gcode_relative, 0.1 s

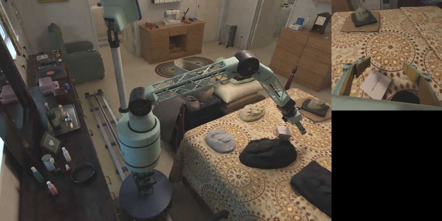R 1120 -472 118, 65 -15 -75, -29 -95 -7, 124. Base. Camera -325 -938 1135, 39 69 -61, 87 -49 0

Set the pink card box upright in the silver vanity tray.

G91 G1 X-12.8 Y15.7 Z3.7 A-0.1 B0.5 C-4.6 S125.8
